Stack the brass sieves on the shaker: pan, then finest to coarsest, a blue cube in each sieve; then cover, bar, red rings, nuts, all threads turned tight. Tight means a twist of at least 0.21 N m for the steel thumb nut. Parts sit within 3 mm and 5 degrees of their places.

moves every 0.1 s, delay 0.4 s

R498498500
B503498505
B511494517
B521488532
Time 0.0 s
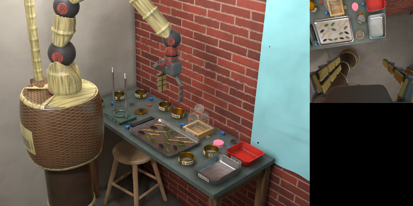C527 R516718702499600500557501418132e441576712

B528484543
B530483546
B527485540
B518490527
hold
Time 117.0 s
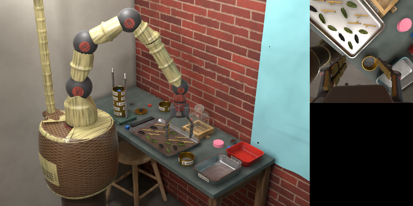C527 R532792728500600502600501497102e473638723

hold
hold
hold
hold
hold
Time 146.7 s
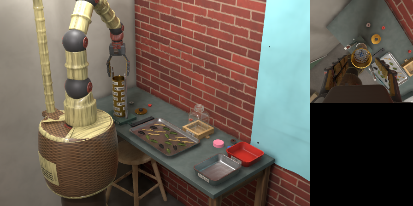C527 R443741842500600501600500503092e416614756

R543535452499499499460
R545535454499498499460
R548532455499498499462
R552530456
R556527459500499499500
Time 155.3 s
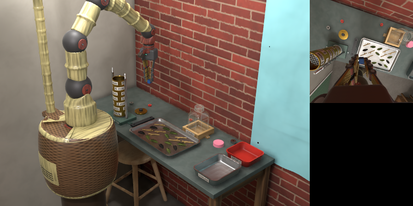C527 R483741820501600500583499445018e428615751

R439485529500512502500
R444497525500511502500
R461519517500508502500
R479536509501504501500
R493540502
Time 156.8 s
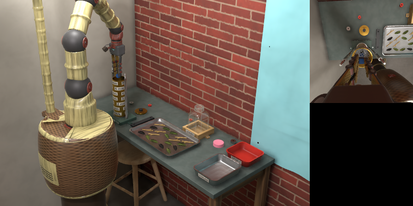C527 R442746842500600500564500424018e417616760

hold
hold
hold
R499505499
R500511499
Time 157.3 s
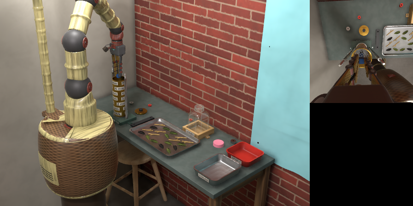C527 R443746842500600500564500424018e417616759

R500516499
R501515499
R500513499
R500510498
R500506498
hold
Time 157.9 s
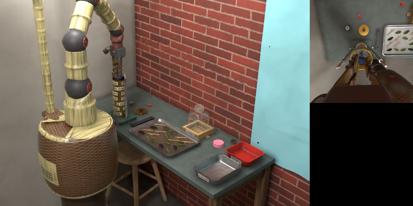C527 R443751842500600500564500424018e418618763

hold
R500498499500500500510
R500498499500500500509
hold
hold
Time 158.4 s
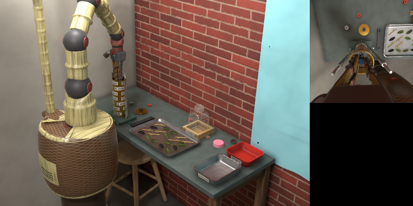C527 R443756842500600500564500424018e419619764

hold
hold
hold
hold
R500488498
R501477499
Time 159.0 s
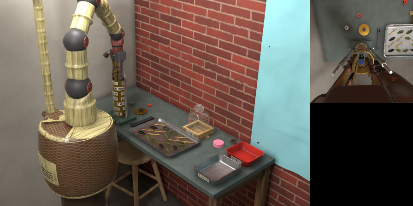C527 R443755842500600500564500424027e419619764

R506470503
R513473509
R525481520
R535491528500500500519
R540502531500499500500
R538513529500497500500
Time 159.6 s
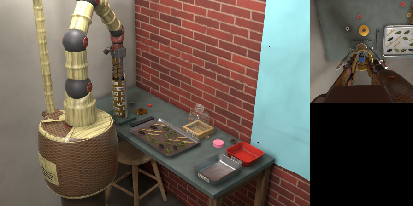C527 R445747843500600500565500424027e419617761

R534531524500495499500
R529549518501492499500
R524562513501490499500
R520566510501489499500
R517567503501488499500
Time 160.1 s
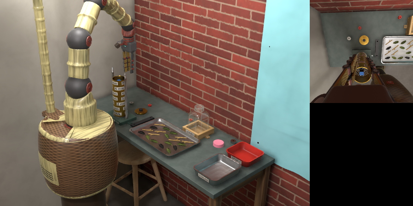C527 R462748858499600499566500425036e429625776

R513567495501489500500
R506560489502491500500
R500553486501494499500
R498540490
R498529494
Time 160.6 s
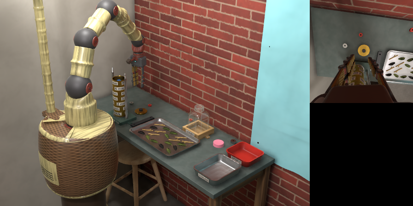C527 R472776864500600499577500436046e438640790

R500514499
R500504498501500500500
R500498499
hold
hold
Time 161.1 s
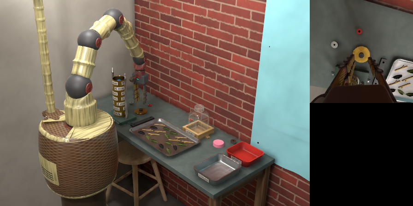C527 R474802860500600499583500444046e443653797

hold
hold
hold
R499498499
hold
hold
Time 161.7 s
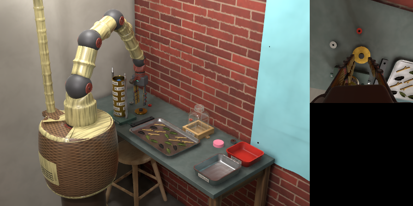C527 R474802860500600500583500444046e443653797

hold
R501506499
R501515499
R501520499
R501518499
R500515499
R499513498
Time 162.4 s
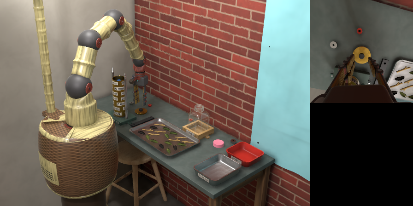C527 R474803860500600500583500444046e443653798

R500507499
R500502498
hold
R500498498500500500466
R500498499
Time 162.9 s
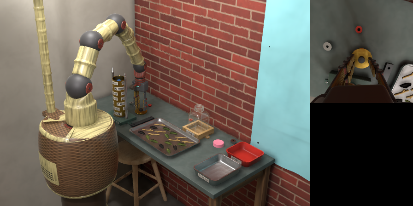C527 R474813860500600500583500444046e445661801

hold
hold
hold
hold
hold
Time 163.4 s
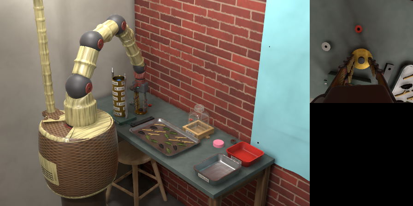C527 R474814860500600500583500444046e446661801

hold
hold
hold
hold
hold
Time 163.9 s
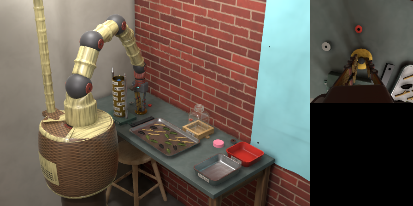C527 R474814860500600500583500444023e446661801

hold
hold
R500487499
R500475499
R499462499
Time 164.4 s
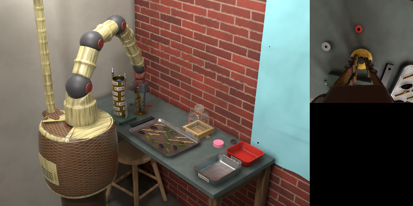C527 R474814860500600500583500444022e446661801

R498456498
R497449499
R495444500
R493439500
R492434500
R491431500
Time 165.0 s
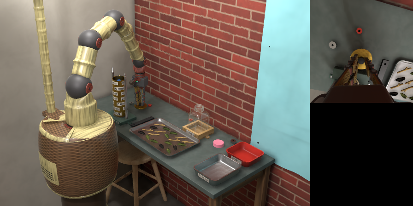C527 R474799860500600500583500444022e442649795

R490431499
R488432499
R486435497
R481446491
R475461484
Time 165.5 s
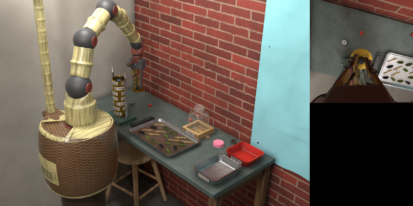C527 R470768860500600501583500444022e434632782

R469480477
R466492473
R465501470
R467503471
R473502476
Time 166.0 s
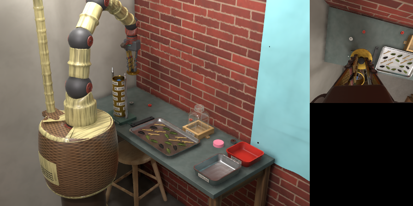C527 R460743856500600500583500444022e424620769

R480501482
R489499490
hold
hold
hold
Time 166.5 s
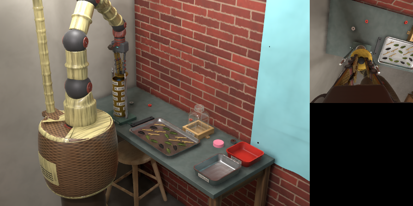C527 R446743844501600500583500444022e418616760

hold
hold
hold
R500498498
R500498498
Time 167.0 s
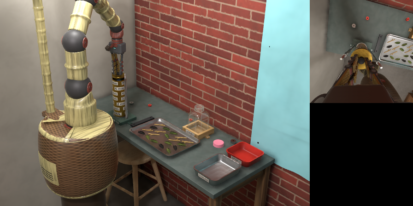C527 R443744842500600500583500444022e417615758

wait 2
R500504497
R501509497
R501512497
R500509499
R499505498
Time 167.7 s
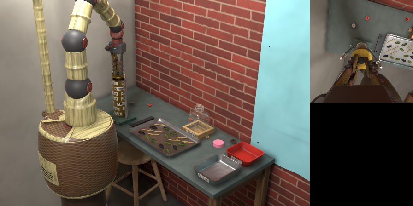C527 R443744842500600500583500444022e417615758

hold
R500499498
hold
hold
R500499498501500500514
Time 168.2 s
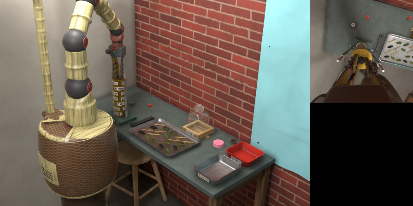C527 R443748842500600500583500444022e418617760

hold
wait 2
R500498499500500500500
R500498499
hold
hold
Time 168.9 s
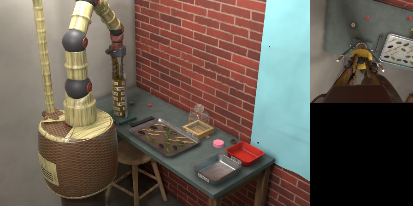C527 R443748841500600500583500444025e418617760

hold
R500486498
R501472498
R507455497500501500500
R516452495500502500500
R534477493499504500500
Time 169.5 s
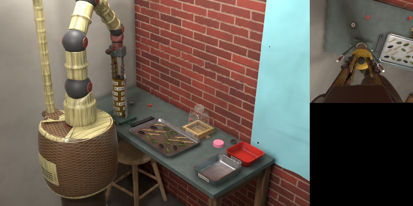C527 R443748841500600500583500444036e418616760

R549513490499507499500
R552544488498508499500
R544555487499508499500
R532562484499507498500
R524565482499507498500
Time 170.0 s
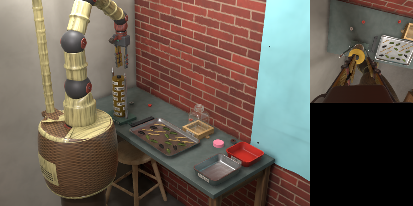C527 R455735839500600500580500439036e420614755

R518567482499507498500
R515568483500507498500
R512568484500507498500
R510565486500506498500
R508558488500505498500
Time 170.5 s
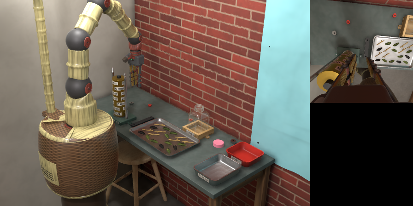C527 R471766833501600497571497430036e432624768

R505550490
R503539493
R501528496501501499500
R500515497
R500505498
